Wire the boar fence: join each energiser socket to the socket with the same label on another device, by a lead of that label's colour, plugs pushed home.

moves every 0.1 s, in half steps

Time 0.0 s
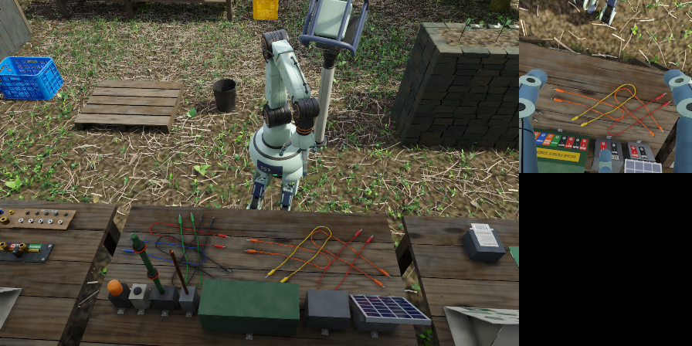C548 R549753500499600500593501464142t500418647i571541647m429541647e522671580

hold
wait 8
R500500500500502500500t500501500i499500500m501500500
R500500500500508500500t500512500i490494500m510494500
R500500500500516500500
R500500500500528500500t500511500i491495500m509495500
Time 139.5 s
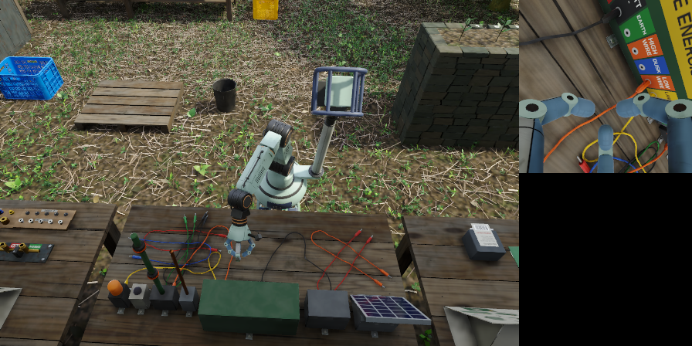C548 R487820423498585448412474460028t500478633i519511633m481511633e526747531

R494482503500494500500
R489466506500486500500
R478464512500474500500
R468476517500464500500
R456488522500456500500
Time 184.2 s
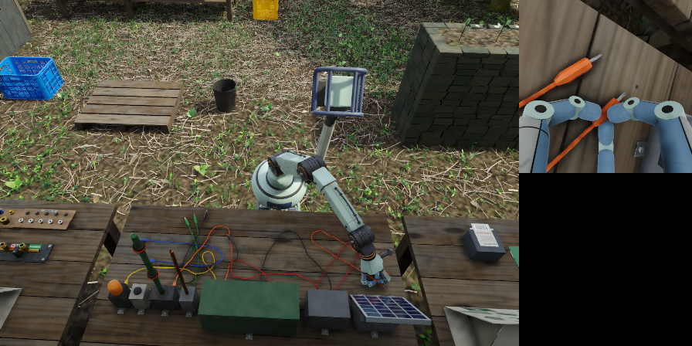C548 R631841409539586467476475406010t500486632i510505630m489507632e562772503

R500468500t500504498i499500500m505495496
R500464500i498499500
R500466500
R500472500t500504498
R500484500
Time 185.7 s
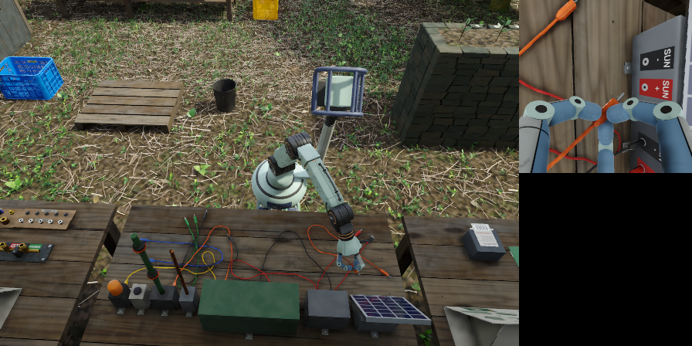C548 R600823415528584453446473420009t500486632i509505631m488507632e548754520

R375488532497534500500i496497498m509491491
R375492532497532500500
R375494529497532500500i497498499m509490491
R378496529497530500500
R377496530499530501500
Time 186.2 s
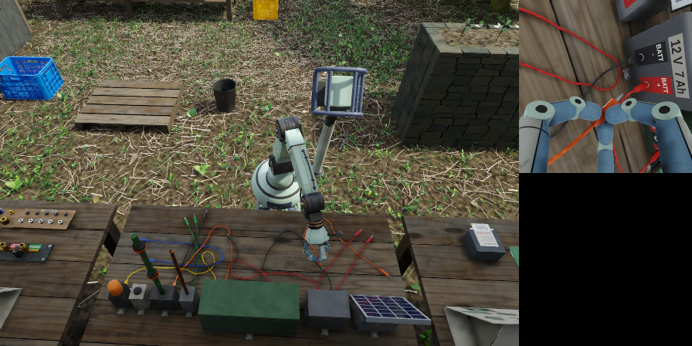C548 R566821422514582444425472440008t500486632i508504630m488507632e537744536

R375498532499530501500
R375500529499528501500t500508494i499499501
R377500530499528501500
R375502532497530500500
R377504533497530500500
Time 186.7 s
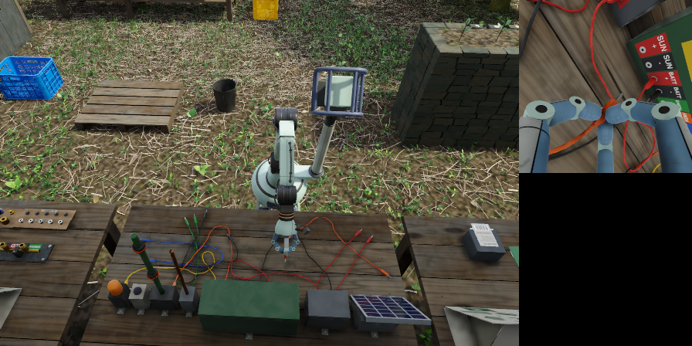C548 R531821430499580441411471463008t500486632i508504630m488506632e535741548

R375502532497530503500i500500501m510490490
R378504532497532503500
R375504535497534503500
R377506539497534503500
R380506539497536503500
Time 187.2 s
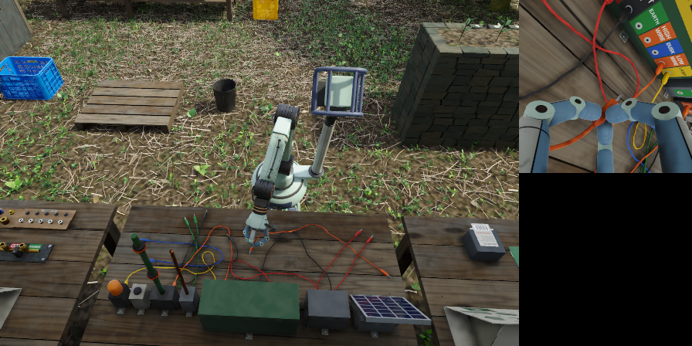C548 R498823439480578441405470492008t500486632i508504631m488506632e536740551

R390506540497536503500
R401506539497534503500
R421504536500528503500
R439502534500520503500
R459502527500512503500
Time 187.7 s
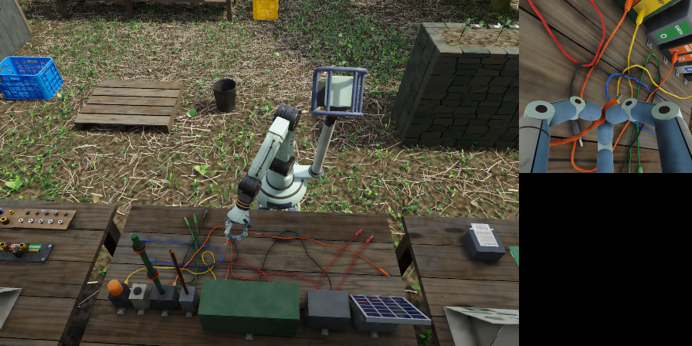C548 R475824448465577447406469516008t500486632i508504631m488506632e537740551

R477502519t500506495i502501501m507493493
R489500509500502500500
Ri502501502m508492493
hold
R500500500
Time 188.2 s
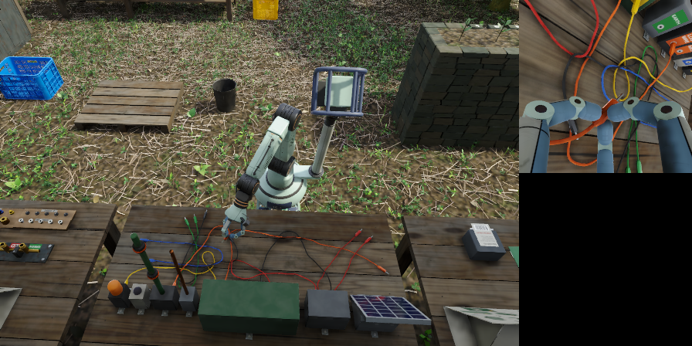C548 R473824450464577447407468518010t500486632i510506632m488506632e537740551

hold
hold
hold
B500498500
B500494500
B500489500
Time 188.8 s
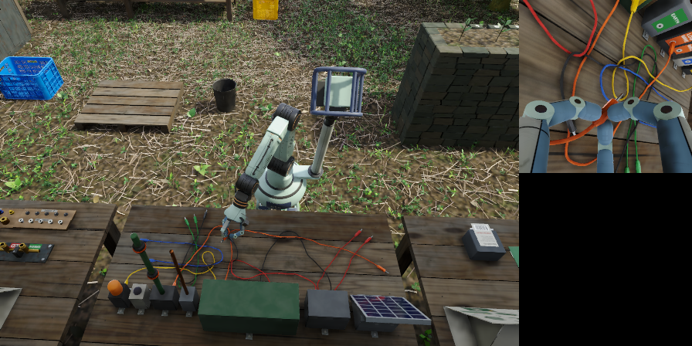C548 R472824450464577447407468518010t500486632i510506632m488506632e536740551

B500484500
B500480500
B500476500
B500473500
B499470500
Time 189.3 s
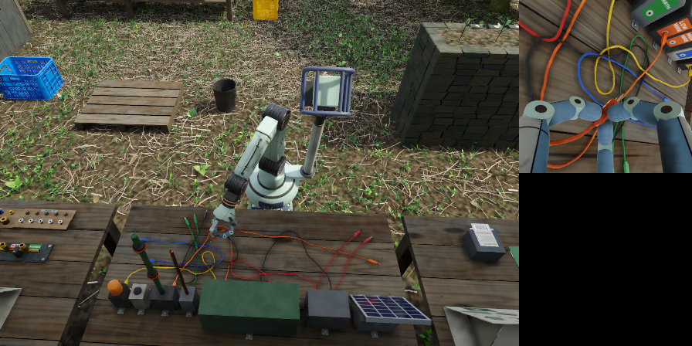C548 R459824450464577447407468518010t500486632i510506632m488506632e525740551

B499467499
B500466499
B500464500
B500463500
B500463500
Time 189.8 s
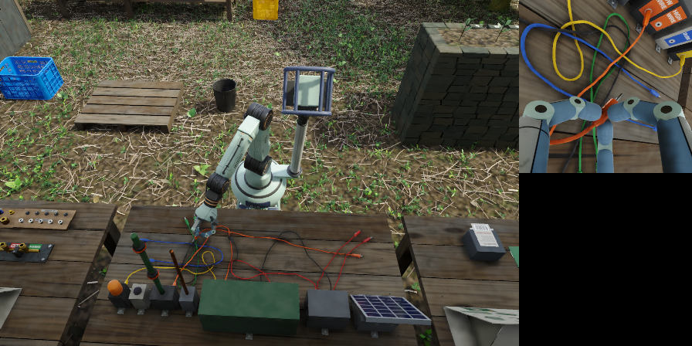C548 R439824451464577447407468518010t500486632i510506632m488506632e505740552

B500463500
B499463500
B499464499
B500467499
B500469500
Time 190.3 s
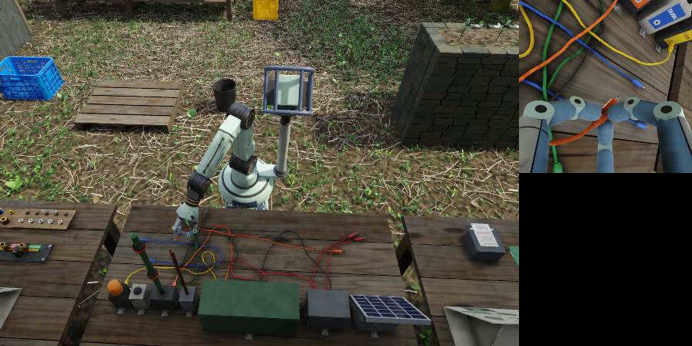C548 R421824452464577447407468518010t500486632i510506632m488506632e486740553

B500472500
B500475500
B500479500
B500483500
B500487500
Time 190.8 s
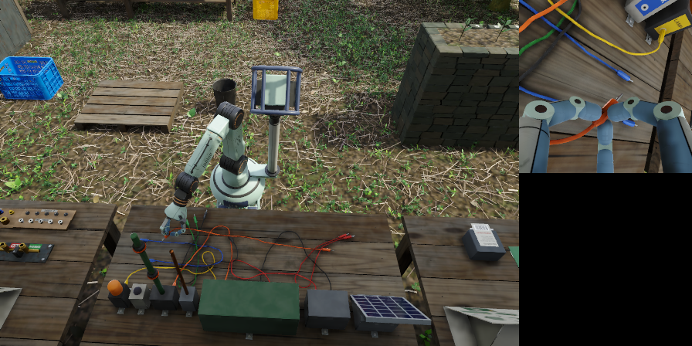C548 R408824452464577448407468518010t500486632i510506632m488506632e473740553

B500491500
hold
hold
hold
hold
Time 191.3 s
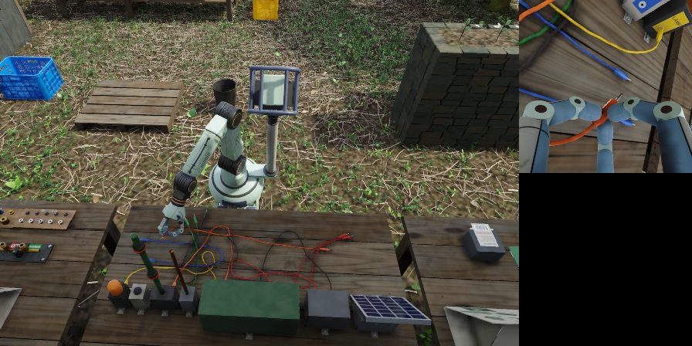C548 R407824452464577448407468518010t500486632i510506632m488506632e471740553

hold
R498502479500498500500
R497506456500494500500
R499510439499484501500t500506496i500499500m507493493
R502508433497476503500
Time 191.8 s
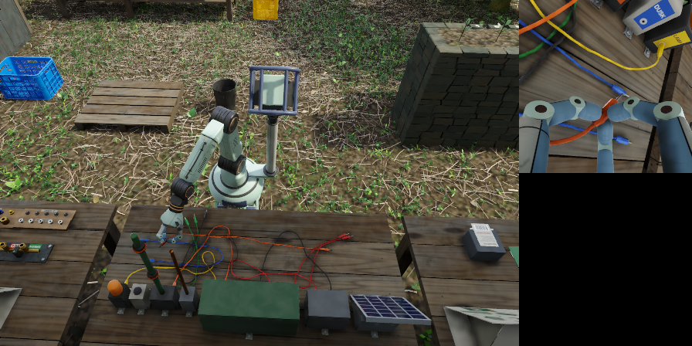C548 R407825442468577444406468510010t500486632i510506632m488506632e467741547

R507504430496472502500t500507496i499498499m508493493
R510504427496468502500t500507495i498498498m509492492
R514506426496464502500t500508495i497497498m510491491
R517510423496462502500i496497498
R515516422496460502500i497498499
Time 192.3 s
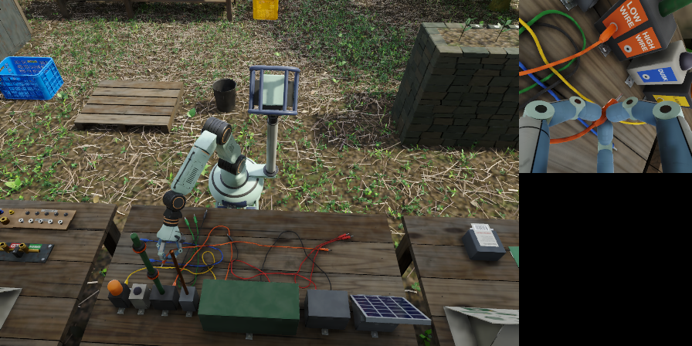C548 R411827422486575435408467481009t500486632i509504631m488506632e460746535

R513522424496462502500
R507528436494472500500
R504528449496482499500
R501522463497490500500
R499516477t500507496i500501501m509492492
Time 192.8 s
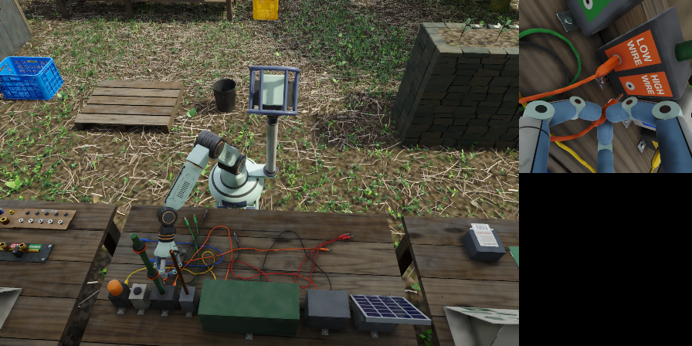C548 R413834408499573431413465465009t500486632i509504631m488506632e453754522

R500508489500498500500t500506496i501501501m507493493
R500502497
Rm508493493
hold
hold
R497500494500498500500
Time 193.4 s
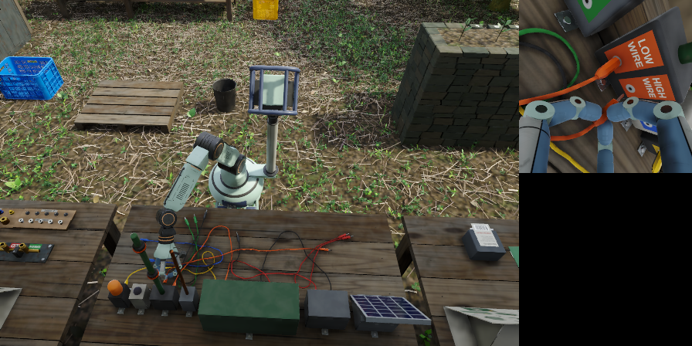C548 R413835407499573432413466464010t500486632i510505631m488507632e452755521

R495498487503498500500
R494500486503498500500
R495500490503498500500
R498500496
hold
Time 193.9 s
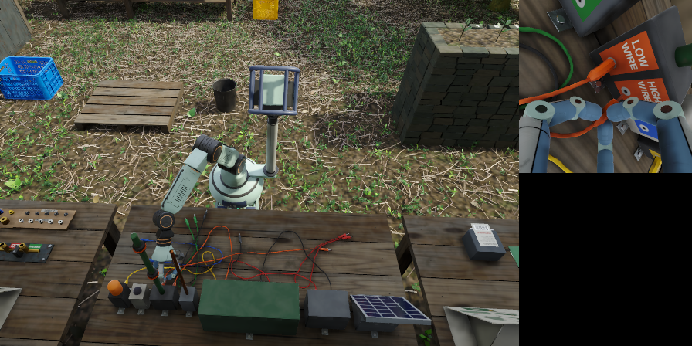C548 R412834404501574433414467462010t500486632i510505631m488507632e450757518

hold
hold
R499500499500498500500
R500500494
R500500492
R500502492
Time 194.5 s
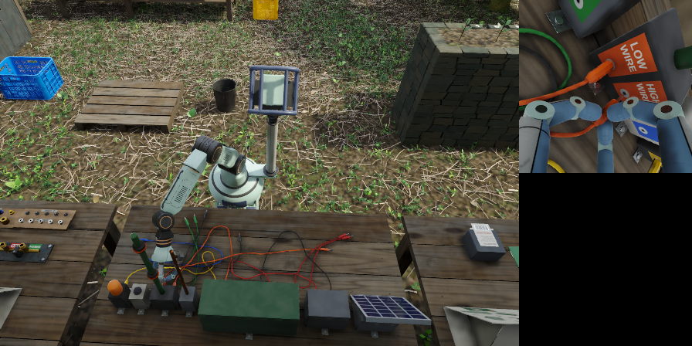C548 R412834403501574433414467462010t500486632i510505631m488507632e450758518

R497502492
R498500490
R500498489
R500500489497500500500
R500500492i499501501m508492493
